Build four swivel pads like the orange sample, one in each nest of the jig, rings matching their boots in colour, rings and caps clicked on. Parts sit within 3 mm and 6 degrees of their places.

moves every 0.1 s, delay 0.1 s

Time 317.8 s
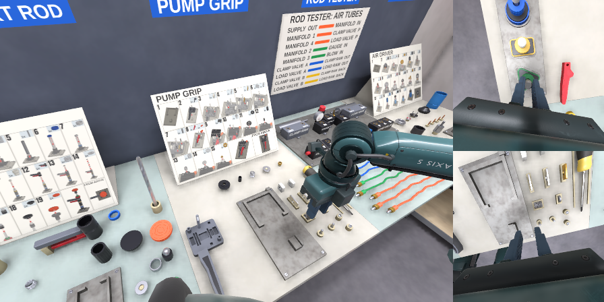C540 R553610322500600500592500539025e619547286 L359620228474597497490500599015e386526168

L500510500
L499509500
L499513499
L499516499500500498500
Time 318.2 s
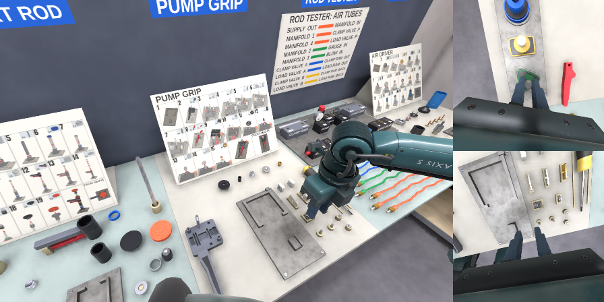C540 R553610322499600500592500539025e618547286 L358622228473596497490500600015e384526169

hold
L499516499
hold
hold
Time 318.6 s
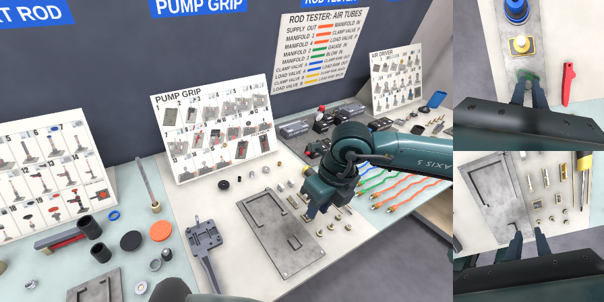C540 R553611322499600500592500539025e618547286 L358622228473596497490500600015e384526169

L500509499
L501503499500499499500
L501498499e503501497
L501494500e504499495
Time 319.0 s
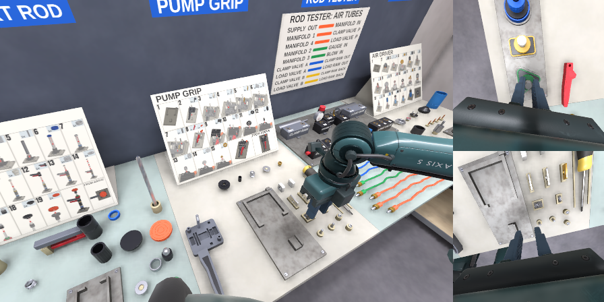C540 R553610322500600500592500539025e619547286 L359622228474597497489500599015e386526168

L500493500e503498497
hold
hold
hold
L500504500
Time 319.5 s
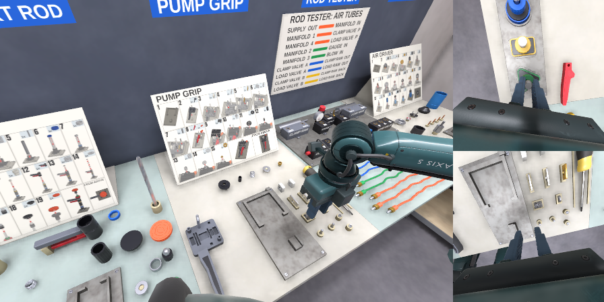C540 R553610322500600500592500539025e619547286 L359620228474597497489500599015e387526168

L500507500500500500511
L500505500
hold
hold
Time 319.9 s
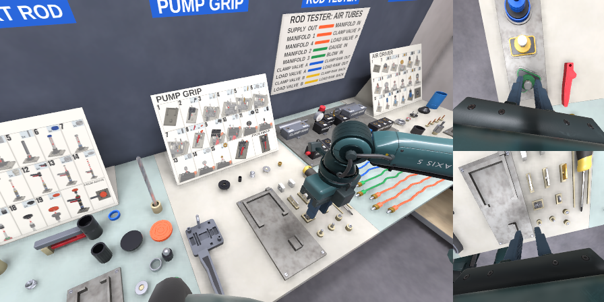C540 R553610322500600500592500539025e619547286 L359622228474597497489500599026e386527169

L500499500
L500492501
L501484503500499500500
L506479512500495500500
L510478524500491499500
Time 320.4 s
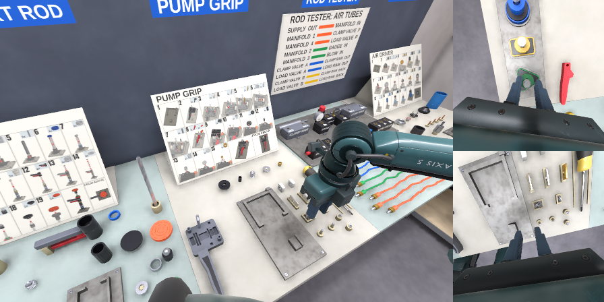C540 R553610322500600500592500539025e619547286 L359617229474597496487500599026e386525168

L513485535500489499500e478515520
L516492542500487500540
L517495545501486500540
L518496545501487499540
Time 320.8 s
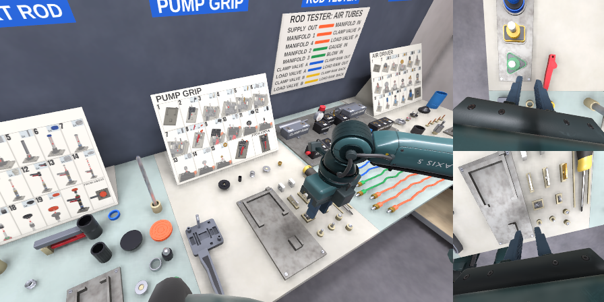C540 R553610322500600500592500539025e619547286 L366611245476597492470500595032e375532181

L517496544500487499540
L516496541500488500535
L512497531501491500500
L508498521501494500500
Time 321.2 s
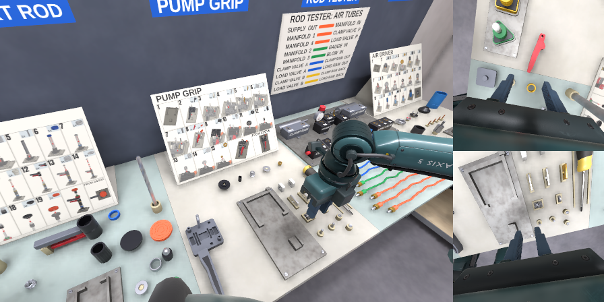C540 R553610322500600500592500539025e619547286 L373609261478597488454500589064e367537197

L504499510
hold
L500500500
hold
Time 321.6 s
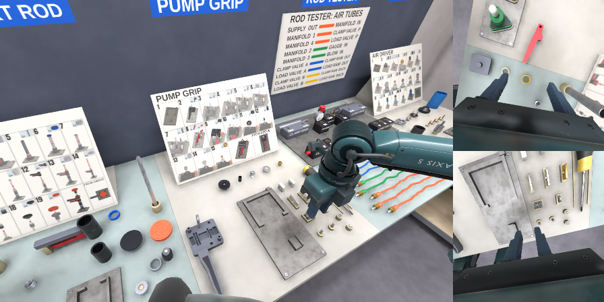C540 R553610322500600500592500539025e619547286 L375609267479597488449500586081e365539204

hold
hold
hold
hold
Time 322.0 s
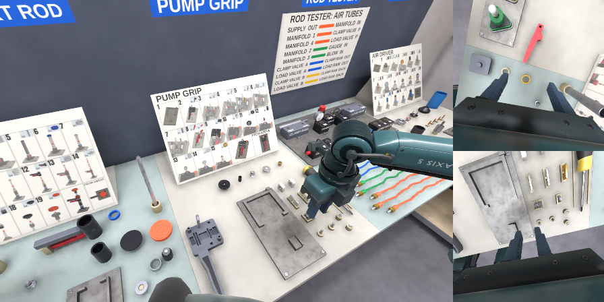C540 R553610322500600500592500539025e619547286 L375609267479597488450500586081e365539204

hold
hold
hold
hold
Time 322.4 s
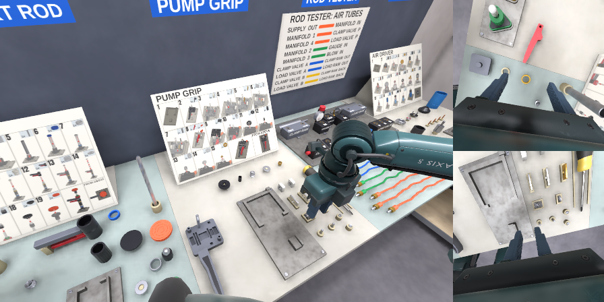C540 R553610322500600500592500539025e619547286 L375609267479597488450500586081e365539203

done
